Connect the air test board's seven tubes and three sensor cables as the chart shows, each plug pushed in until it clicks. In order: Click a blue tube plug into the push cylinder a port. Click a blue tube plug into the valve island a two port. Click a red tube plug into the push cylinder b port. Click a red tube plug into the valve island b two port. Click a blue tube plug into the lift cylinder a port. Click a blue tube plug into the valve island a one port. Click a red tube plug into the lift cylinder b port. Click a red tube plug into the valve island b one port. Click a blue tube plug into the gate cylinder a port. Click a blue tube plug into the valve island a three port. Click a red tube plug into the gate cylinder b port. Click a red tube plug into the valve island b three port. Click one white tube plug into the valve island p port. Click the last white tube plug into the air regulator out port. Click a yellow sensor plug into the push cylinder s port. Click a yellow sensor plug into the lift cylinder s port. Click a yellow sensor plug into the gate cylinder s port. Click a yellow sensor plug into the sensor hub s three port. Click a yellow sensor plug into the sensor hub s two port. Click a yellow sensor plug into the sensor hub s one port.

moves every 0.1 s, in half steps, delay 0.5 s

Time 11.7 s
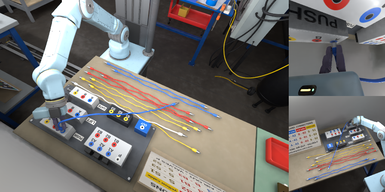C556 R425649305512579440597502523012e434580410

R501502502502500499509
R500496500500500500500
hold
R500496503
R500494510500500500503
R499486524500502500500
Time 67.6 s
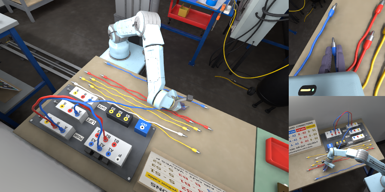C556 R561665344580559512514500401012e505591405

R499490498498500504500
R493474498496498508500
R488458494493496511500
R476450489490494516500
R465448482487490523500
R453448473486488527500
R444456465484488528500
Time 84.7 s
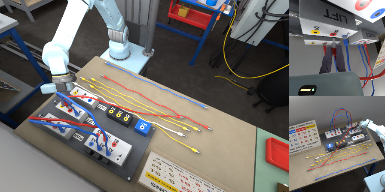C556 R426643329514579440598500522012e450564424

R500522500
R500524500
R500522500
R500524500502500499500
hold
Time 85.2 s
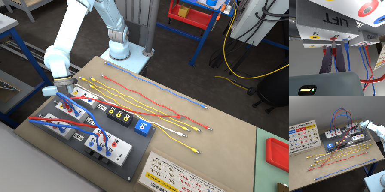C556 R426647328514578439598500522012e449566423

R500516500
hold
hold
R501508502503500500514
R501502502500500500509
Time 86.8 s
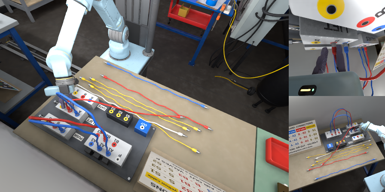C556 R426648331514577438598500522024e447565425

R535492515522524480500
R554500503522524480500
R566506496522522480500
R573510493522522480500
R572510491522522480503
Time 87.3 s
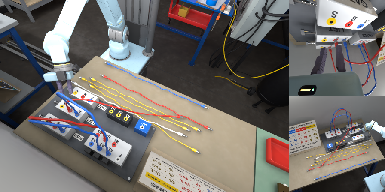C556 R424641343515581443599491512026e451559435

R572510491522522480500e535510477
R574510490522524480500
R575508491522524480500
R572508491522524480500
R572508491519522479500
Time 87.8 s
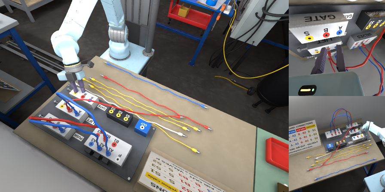C556 R439641345521588457594470484026e458559433

R575508491519522479500
R575508491522522480500
R574508490522522480500
R574508490521524478500
R575508491521524478500
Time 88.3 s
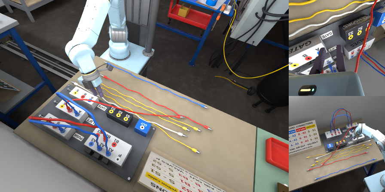C556 R459643342530591471580459456029e467562427

R575508491522524480500
R575506489522522480503
R574506490519522479503
R572508491519524479500
R572506491521522478500e532520482
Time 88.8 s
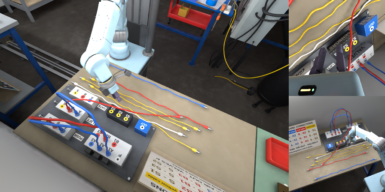C556 R480646339542589480559457432029e473566422

R574506490521522478500e532520482
R572506488521524481500
R575506489522524480500
R574506490521522478500
R571506490519522479500
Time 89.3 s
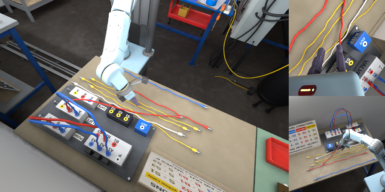C556 R500648337555582487533464413032e480570416

R572506488521524481500
R570508488521522481500
R564510490516520482500
R557516491513516484500
R543518494510510490500
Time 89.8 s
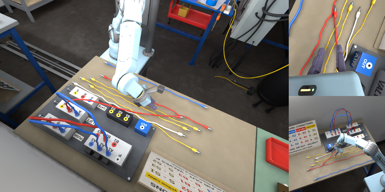C556 R521649333568572489506479402032e488576412

R529518495506506495500
R518516496
R509512498
R503506500
hold
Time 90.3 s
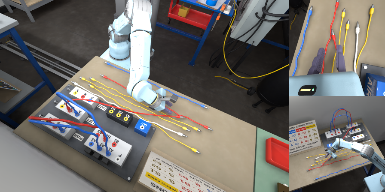C556 R539652330577562486485497401032e495582409

hold
hold
R510508500500500500491
R520516499499498498489
R531526501499496498500
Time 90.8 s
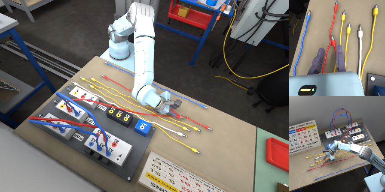C556 R544656329578561486482500402032e497584407

R536530500500496500500
R528528493e523526490
R514520486
R506514482
R501510482
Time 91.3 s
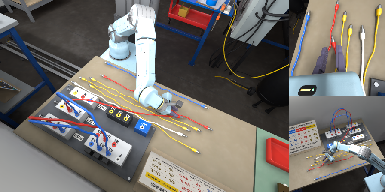C556 R547658329579560486483500401021e498586406

R499512486
R499514493
R499514496498500501484
R499514496498500501500
hold
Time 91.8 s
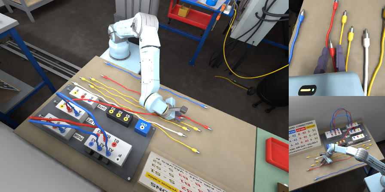C556 R552664326579560488485500401021e503592403

hold
hold
hold
hold
hold
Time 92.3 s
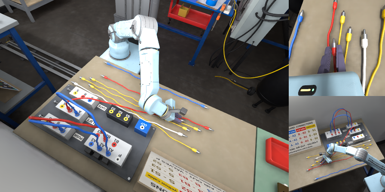C556 R552664325580559489485501401013e502594401

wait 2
R496506495
R495498497497500505500
R490480497495496509500
R487460500496494514500
R479446499493490521500
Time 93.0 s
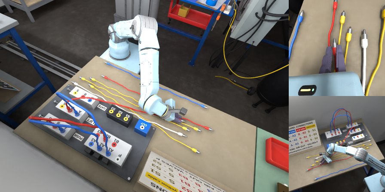C556 R552664325580559488485501401012e502594401

R469446494491486525500
R460452488488484527500
R455460485488484530500
R452464485489482532500
R451468483489482532500
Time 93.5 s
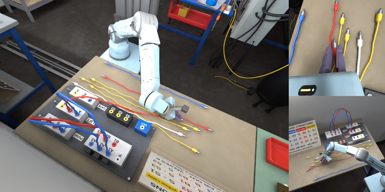C556 R550658325575565489489496401012e502591403

R447474481488482533500
R449476481486482531500
R449478481488482530500
R448480483488484530500
R445482480488484533500
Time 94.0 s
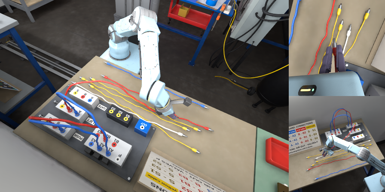C556 R538646321556583492507485401012e500588405

R448482480488482533500
R448486480488482530500
R447486481488484530500
R448488480489484532500
R451492480488482533500
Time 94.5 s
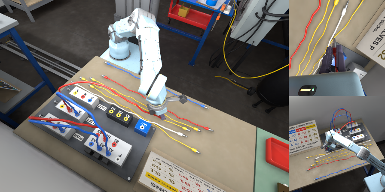C556 R523640316531594489529480406012e499589403

R448494480486482531500
R447494481486482531500
R448498480486484531500
R450500479488484530500
R449504474488484530500
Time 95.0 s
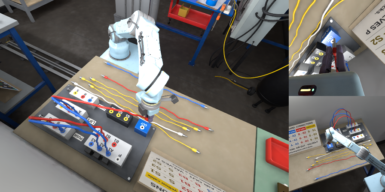C556 R509636311504598482550482415012e498591401

R447510468488484530500e511512494
R448514460488486527500e506522485
R450518456490488523500
R456522458494490518500
R470522465494492512500
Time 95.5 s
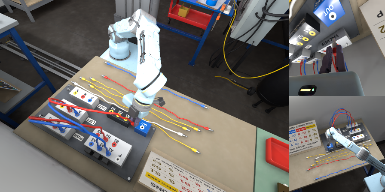C556 R496635306482594470566489426012e500590403

R483516478495496507500
R493510491
R496508498
R499506498501500502500
R500502500
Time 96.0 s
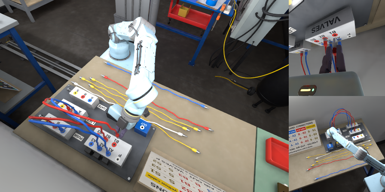C556 R481640295465584459577501436012e499596398

R500500500500500500500
hold
hold
hold
R495502497
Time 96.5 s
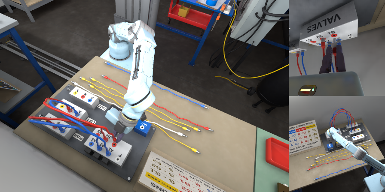C556 R479642293463583458578502437012e499599396

R492506493
R492508493
R496506495
R498508497
R499512498
R500516500
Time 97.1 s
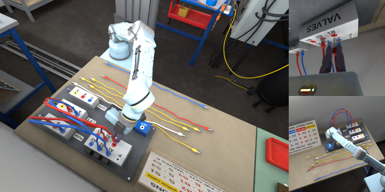C556 R478643292463583457578502437012e498599396

R501518502
R501520502
R500524500
R500524500
R498524501
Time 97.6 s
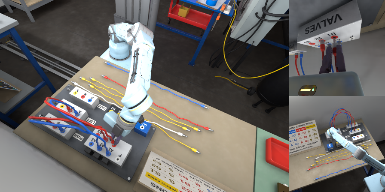C556 R477645291463583457578502437012e498600395

R498524501
R497518500
hold
hold
hold
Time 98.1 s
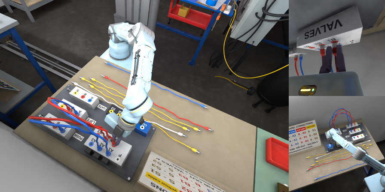C556 R478648291463582456578502437012e499601395

hold
hold
hold
hold
hold
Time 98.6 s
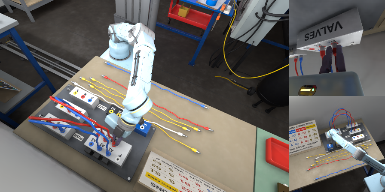C556 R478649291463582456578502437012e499601395

hold
hold
hold
hold
hold
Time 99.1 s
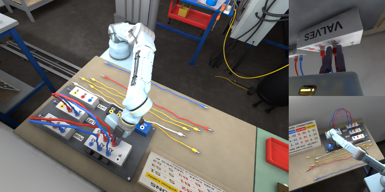C556 R478649291463582456578502437012e499601395

hold
hold
R498508501502500499514
R500502500500500500509
R498496501
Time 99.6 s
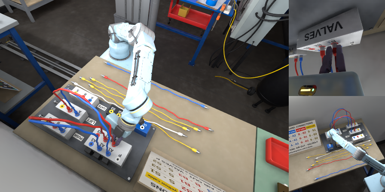C556 R478649291463582456578502437012e499601395

hold
R502496503
R506494508500500500503
R517486518
R526480526503498500500
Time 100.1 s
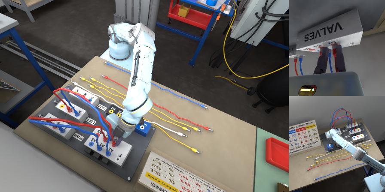C556 R478650291463582456578502437021e499601395

R531472536507494502500
R534470542511490504500
R536466548517486505500
R534470552521482507503
R525476560523480507500
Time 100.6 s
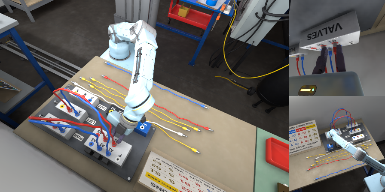C556 R481647294463582456578502438024e501599397

R519482566526478507500
R509490569526478507500
R500498571525478509500
R490506571526478510500
R484510569527476509500
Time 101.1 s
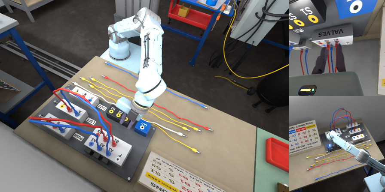C556 R490639307465586463585513449027e504590406

R480512567529476508500
R479510570529476508500e494474531
R481512569527476509500e495474532
R481510569527478509503
R478510569527476509500
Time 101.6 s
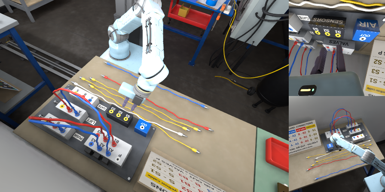C556 R490638326464591478592530474027e504578417

R480510567527476509500
R481510569527476509500
R480510567527476509500
R480510567527476509500
R481510566527478509500
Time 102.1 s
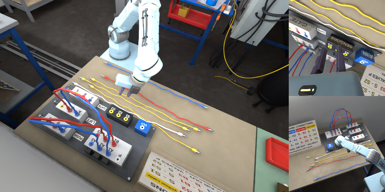C556 R485641346461592494592539505029e501570426

R481508569527478509500
R480508567527476509500
R478510569527476509500
R480510567527476509500
R480508567527476509500
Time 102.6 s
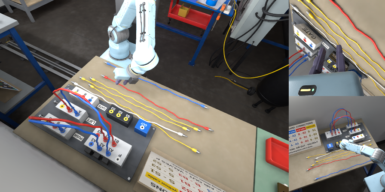C556 R479644365454588507584541536030e497564434

R480508567527476509503
R480508567529476508500
R478508566527476509500
R478508566527476509500
R480508567527478509500e497492522
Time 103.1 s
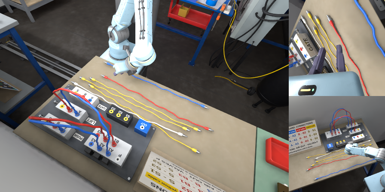C556 R474646383444581518569534564030e494560441

R478508566527478509500e497494522
R479510563526476507500
R480514555523480507500
R481516543518486506500
R482520532511490504500
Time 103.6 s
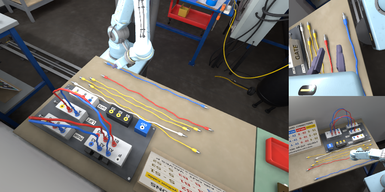C556 R468649402434571524550518585033e490557447

R485520520507494502500
R490516510
R494512505
hold
R499502498
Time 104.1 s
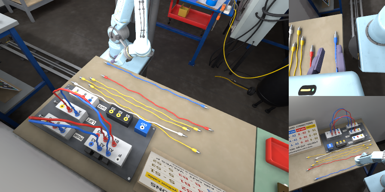C556 R463652417425561525533502594033e490555451

hold
hold
R492506499500504500491
R482514499500510500487
R473524501500516500500
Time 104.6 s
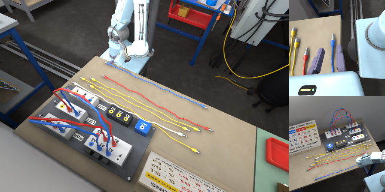C556 R461656419424560525531500595033e491556450

R468530502499518498500
R473532501500514500500
R483528501500506500500
R491520502500502500500
R494512502
R498506501
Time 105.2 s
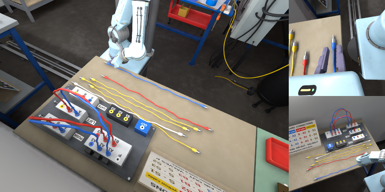C556 R457659419426560530538500593020e492558446

hold
hold
R500504500499500498490
R500504500499500498490
R500504500502500499487
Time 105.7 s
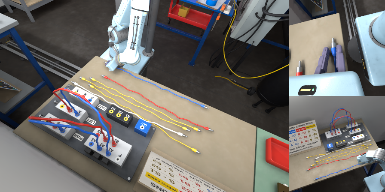C556 R452665420428560536544500590020e495562438

hold
hold
hold
hold
hold
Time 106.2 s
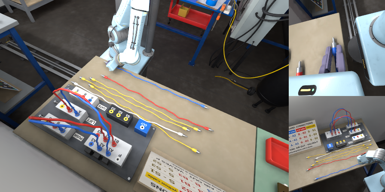C556 R452665420428560535544500590012e495562438

R503496500499500498500
R503488500498500497500
R503472498493502495500
R505460491491506492500
R505454483484508487500
R503456475479512483500
R498464466477514480500
R494474457477514480500
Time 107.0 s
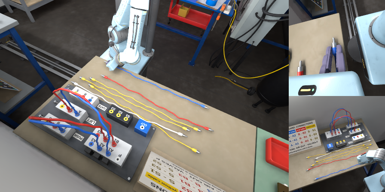C556 R453664420429561535544500590012e494561440

R490482452474514480500
R489486450473514478500
R487486449473514478500
R489486447473514478500
R490486449473514478500
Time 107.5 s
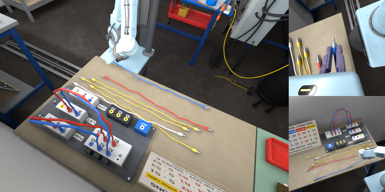C556 R454654415439573531552507585012e480553452

R490486449473514478500
R489484447473514478500
R489484447474514480500
R489484447474514480500
R489484447473516478500
